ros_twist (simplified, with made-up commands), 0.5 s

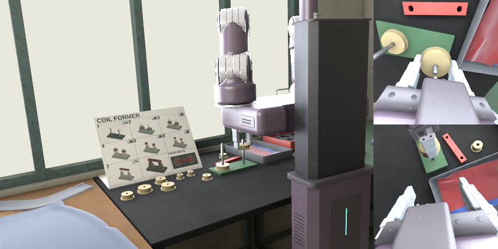R 338 -165 148, 6 68 -73, 99 -11 -2, 93. L 347 -21 102, 1 -1 -100, 8 -100 1, 57. Base. Camera -832 747 460, 90 -39 -18, -41 -91 -7

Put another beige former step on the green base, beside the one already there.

right_twist: {linear: {x: 0.000, y: 0.000, z: 0.000}, angular: {x: 0.00, y: 0.00, z: 0.00}}
right_gripper: {position: 0.093}
left_twist: {linear: {x: 0.000, y: 0.000, z: -0.024}, angular: {x: 0.00, y: 0.00, z: 0.00}}
left_gripper: {position: 0.047}
cmd_vel: {linear: {x: 0.000, y: 0.000}, angular: {z: 0.000}}
